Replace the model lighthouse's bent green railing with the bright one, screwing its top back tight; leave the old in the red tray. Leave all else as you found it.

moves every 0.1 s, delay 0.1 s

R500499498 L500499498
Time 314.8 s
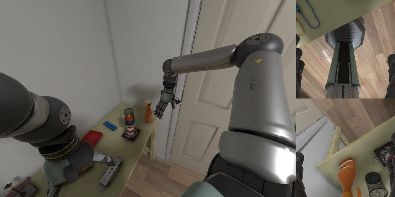C532 R530604381499600500420500441126t500425645i523574647m500574647r477574647e578510325 L454587280500600501580500560126t500576645i523426647m500426647r477426647e398500231 E464531

E510503
E534511
E567522
E599533
E619540
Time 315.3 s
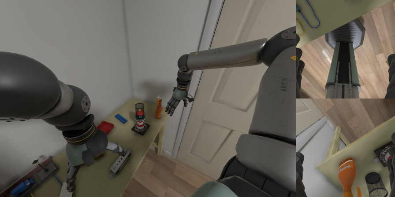C536 R564603370499600500408499460126t500425645i523574647m500574647r477574647e599508305 L468585289500600500592500540126t500576645i523426647m500426647r477426647e402498254 E477535

E625541
E613537
E586528
L499500499 E551517
hold
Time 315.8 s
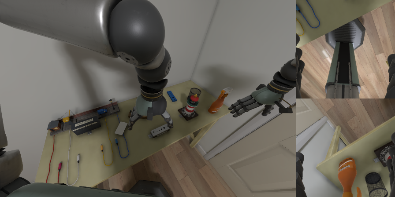C546 R630598317500600501401500514126t500425645i523574647m500574647r477574647e626503243 L506581298500600500599500486126t500576645i523426647m500426647r477426647e432494302 E508545

hold
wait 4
Ri500501500r500501500
Ri500507497r500507497
Ri500516492r500516492
Ri500518490r500518490
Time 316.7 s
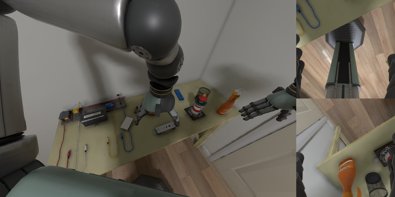C547 R633598313500600501401499517126t500425645i523576646m500574647r477576646e626503240 L508581298500600500599500483126t500576645i523426647m500426647r477426647e434494305 E510546

Ri500519487r500519487
Ri500514490r500514490
Ri500510493r500510493
Ri500505496r500505496
hold
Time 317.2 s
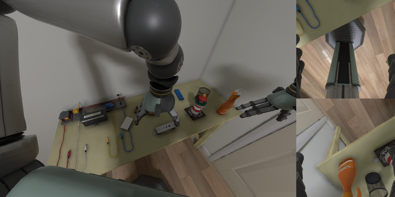C547 R633598313500600501401500517126t500424645i523602630m500574647r477602630e626503240 L508581298500600500599500483126t500576645i523426647m500426647r477426647e434494305 E510546

Ri500501499r500501499 Li500499500r500499500
Li500494497r500494497
Li500484492r500484492
Li500480488r500480488
Li500483489r500483489
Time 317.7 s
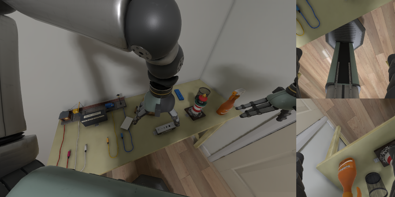C547 R633598313500600501401500517126t500424645i523601631m500574647r477601631e626503240 L508581298500600500599500483126t500576645i523412640m500426647r477412640e434494305 E510546

Li500487491r500487491
hold
Li500495496r500495496
Li500498498r500498498
R497498500500501500500t500502500m500498500 L499499502500497500500t500497500m500503500
R492495504500505500500t500506500m500494500 L501500511500487500500t500494500m500506500
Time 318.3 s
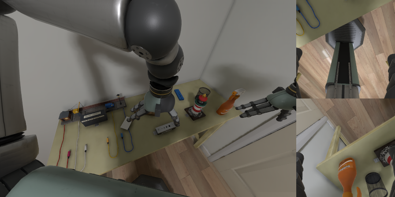C547 R633598313500600501402499517126t500425645i523601631m500574647r477601631e626503240 L508581298500600500599500483126t500575645i523398630m500426647r477398630e434494305 E510546

R486491510500510500500t500509500m500491500 L504501521500475500500t500491500m500509500
R480489516500516500500t500510500m500490500 L506502531500463500500t500490500m500509500e509498499
R477491518500518499500t500510499m500490499 L508502538501455500500t500490500m500510500e511498499
R480496514500516500500t500508499m500490499 L509502540501453500500t500492500m500510500e514505505
R487501509500511500500t500507500m500490500 L509504539501453500500t500494500m500511500e516504504
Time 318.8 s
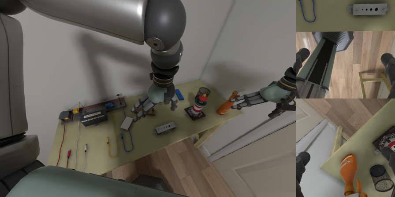C547 R624594320500600500409500541103t500438645i523601631m500559647r477601631e623502247 L512582313500600500590500544104t500562646i523398629m500440647r477398629e439495306 E510546

R494502504t500506500m500490500 L510505540501453500500t500494500m500511500e517505505
R498500500501501500500t500507500m500489500 L509506539501453500500t500494499m500511500e518510509
Rt500508500m500495500 L508508538501453500500t500493499m500504500e520509507
Rt500508500m500495500 L508509539501453500500t500492499m500504500e521511507
Rt500509500 L508512538501453499500t500492500m500503500e521518512
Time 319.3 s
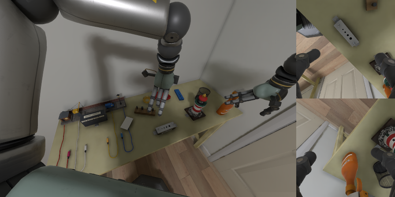C547 R622595322500600501412500547081t500447645i523601631m500546646r477601631e622502248 L517586335500600500522500597082t500553645i523398629m500454647r477398629e449499309 E510546

Rt500499500m500496500 L508516537501452499500t500502500e523518510
Rt500508500i500499500m500481498r500499500 L507520534501453500500t500492500i500503503m500518498r500503503e524519510
Rt500499500i500502498m500499500r500502498 L506522528501456500500t500501500i500499500m500501500r500499500e520524512
Rt500503499m500504500 L504523517501463500500t500497500e512524512
Rt500503500m500507501 L501520507501473500500t500497500i500499499m500493501r500499499
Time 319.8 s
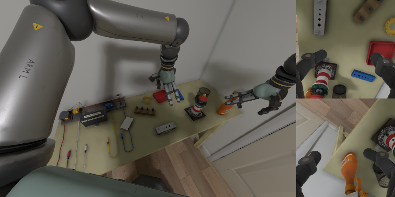C547 R622595322500600501412500547066t500453645i523599632m500536646r477599632e622502247 L522596353500600500440500580068t500548645i523398630m500462647r477398630e458510315 E510546

Rm500504500 L499510501501487500500m500497500
R498498498t500502500i500504497m500502500r500504497 L498502499501496499500
hold
Ri500502498r500502498
hold
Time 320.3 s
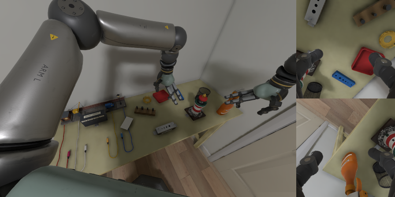C547 R622595322500600501412500547069t500455645i523603629m500542646r477603629e623502247 L522600355500600501427500568070t500545645i523399630m500458647r477399630e458513317 E510546

hold
R498498499 L498499498
hold
hold
hold
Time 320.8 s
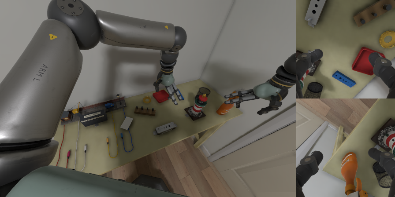C547 R622595322500600501412499547069t500456645i523603629m500542646r477603629e622502247 L522600354500600501427500568070t500545645i523399630m500457647r477399630e458513317 E510546

hold
B500500502
B502498513
B504494529
B507491546
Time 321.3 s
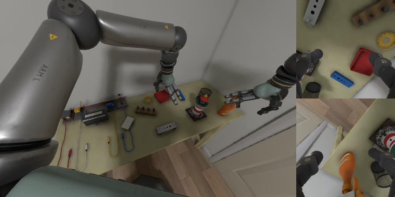C547 R622595322500600501412499547069t500456645i523603629m500542646r477603629e622502248 L522600355500600501427500568070t500545645i523399630m500457647r477399630e458513317 E510546

B508489557
B510488564
B509489563
B508490557
B506492543
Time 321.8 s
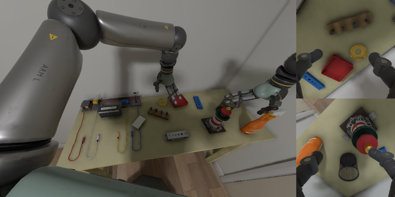C547 R622595322500600501412500547069t500456645i523603629m500542646r477603629e622502244 L522600354500600500427500568070t500545645i523399630m500457647r477399630e459513317 E510546

Li500498498 B504495528
hold
hold
hold
hold
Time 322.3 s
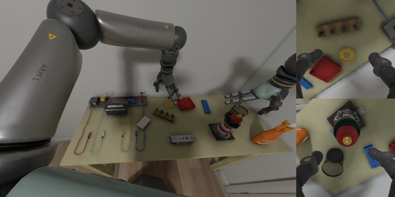C547 R622595322500600501412500547069t500456645i523603629m500542646r477603629e622502247 L522600354501600501427500568070t500545645i523399631m500457647r477399630e458512317 E510546

hold
R499504501500521500500m500499500
R499509502500542500500t500504500m500496500
R499511502500550500500t500507500m500492500
R499511501500551500500t500510500m500490500
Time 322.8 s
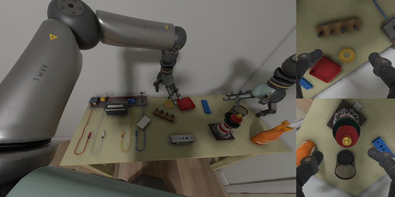C547 R622598322500600501437499577066t500457645i523603629m500540646r477603629e624504248 L522600354501600501427500568070t500545645i523399631m500457647r477399630e458513317 E510546

R498511501500552500500t500503500i500499501m500495500r500499501
R498511500500552500500t500515497i500496504m500479495r500496504
R498511500501551500500t500502500i500499500m500498500r500499500
R499511500501551499500t500503500i500501499m500501501r500501499
R499511499500551499500i500502498r500502498
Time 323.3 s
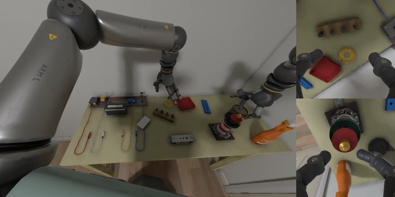C547 R622605324500600501537499593043t500467645i523601630m500528646r477601630e628513250 L522600354500600501427500568070t500545645i523399631m500457647r477399630e458513317 E510546

R498510499500546500500
R498506499500529500500
R498501499500511500500
hold
hold
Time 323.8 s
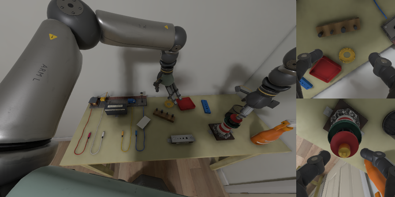C547 R622608324500600500574500567045t500467645i523602629m500530647r477602629e629516251 L522600354500600501427500568070t500545645i523399631m500457647r477399630e458513317 E510546

hold
hold
R499503498501505500500t500503500m500496500
R499506497501509500500t500506500m500493500
R499507498500507500500t500509500m500490500
R499505499t500511500m500489500
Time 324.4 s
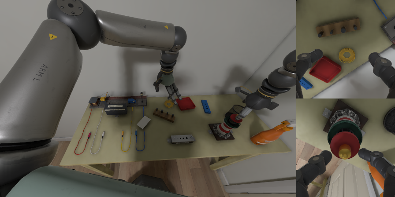C547 R622610323500600501579499561034t500472645i523602629m500524647r477602629e630517251 L522600354500600501427500568070t500545645i523399631m500457647r477399630e458513317 E510546

Rt500512500m500489500
Rt500512500m500495500
Rt500505500m500495500
Rt500503498m500493497
R499499499500497500500t500511495i500495504m500480491r500495504
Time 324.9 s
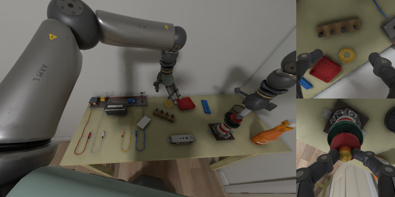C547 R622611323500600501580500561016t500481645i523602629m500516647r477602629e631517251 L522600354501600501427500568070t500545645i523399631m500457647r477399630e458513317 E510546

R499499499500480500500t500519491i500494505m500470484r500494505e499501503
R499498499500461500500t500521490i500494505m500469482r500494505
R498498499500450500500t500522490i500494505m500469483r500494505
R498498499500447500500i500494505r500494505
R498498499500446500500i500493505r500493505
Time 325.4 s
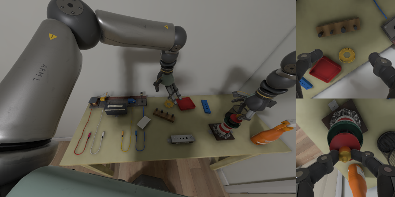C547 R622611323500600501523500597013t500483644i523594636m500513646r477594636e629515252 L522600354500600501427500568070t500545645i523399631m500457647r477399630e458512317 E510546

R498498499500446500500i500493504r500493504
R498498498500445500500i500493504r500494504
R499497498500445500500i500493504r500493504
R499498498500446500500i500493504r500493504
R498498498501447500500i500494503m500468482r500496502
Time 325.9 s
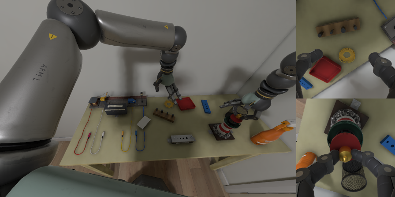C547 R622611323500600500429499571013t500483644i523583643m500514646r477583643e625509252 L522600354500600501427500568070t500545645i523399631m500457647r477399630e458512316 E510546

R499498498501446500500r500497501
R499498498500446499500e492492506
R499498498500446499500i500497501r500497501e497499505
R499498498500446500500
R499498498500446500500e499501503
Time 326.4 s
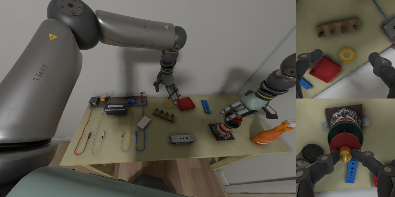C547 R622611323499600501403500477013t500483644i523578645m500514646r477579644e623506252 L522600354500600501427500568070t500545645i523399631m500457647r477399630e458513316 E510546

R499498498500446499500e499501504
R500498499500445499500e501503503
R500498499500446500500
R500498499500446500500e500502503
R500498499500446499500
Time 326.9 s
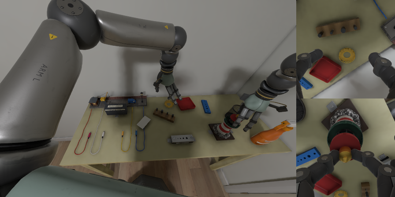C547 R622611323499600501469500405013t500483644i523577645m500514646r477579644e624506252 L522600354501600501427500568070t500545645i523399631m500457647r477399630e458513317 E510546

R500498499500446499500e499500503
R500497499500446500500e499501502
R500498499500446500500e500502502
R500498499501446500500e498500503
R500498499500446500500e499500503
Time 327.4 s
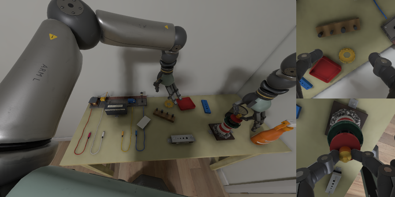C547 R622611323500600501564501423013t500483644i523577645m500514646r477579645e623506252 L522600354500600501427500568070t500545645i523399631m500457647r477399630e458512317 E510546

R500498499500446499500e499500504
R500498500500446500500e499501503
R500498500500446500500t500516493m500475488e498500503
R499498500501448500500t500505498m500491497
R499498500501453500500t500499500m500501500
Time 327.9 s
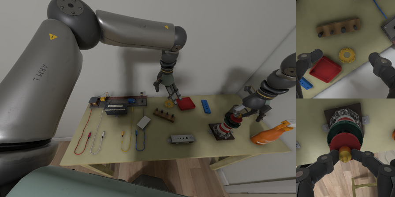C547 R622611323500600501599500512014t500482644i523577645m500514646r477579645e622505253 L522600354500600501427500568070t500545645i523399631m500457647r477399630e458513317 E510546

R499498499500471500500
Rm500501500
Rt500500499
Rt500498500m500502500
Rt500496500m500504500
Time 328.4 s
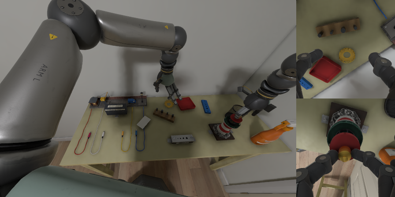C547 R622611323500600501593500537019t500480645i523577645m500516647r477579645e621503253 L522600354500600501427500568070t500545645i523399631m500457647r477399630e458513317 E510546

Rt500496500
R498498499t500498500i500503499r500503499
Ri500513493m500502500r500512493
Ri500514492m500502500r500514492
Ri500514492r500513492
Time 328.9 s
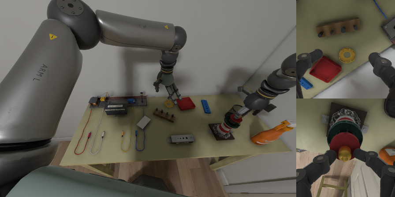C547 R622611323500600501593500537026t500477645i523587640m500520647r477588640e621503253 L522600354500600501427500568070t500545645i523399631m500457647r477399630e458513317 E510546

Ri500512492r500511492
Ri500510492r500509493
R498499499500510500500i500505495r500507494
R498499499500530500500e507509501
R499499498500545499500
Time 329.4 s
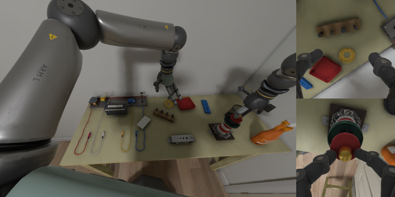C547 R622611323500600501599500517027t500477645i523597634m500521647r477601630e622505253 L522600354501600501427500568070t500545645i523399631m500457647r477399630e458513317 E510546

R499499498500551500500r500501499
R499499499500554500500
R499499499500554500500e508513501
R498498499500553500500
R498499498500554500500
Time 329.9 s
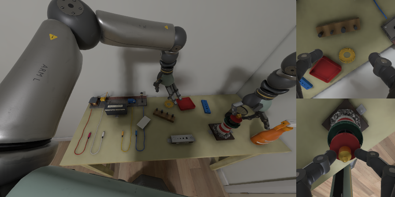C547 R622611323499600501568501427027t500477645i523597634m500521647r477602629e627511251 L522600354500600501427500568070t500545645i523399631m500457647r477399630e458513317 E510546

R498499499500554499500i500504496
R498499499500554499500
R498498499500555500500e506512502
R498499499500554500500
R499499499500554500500
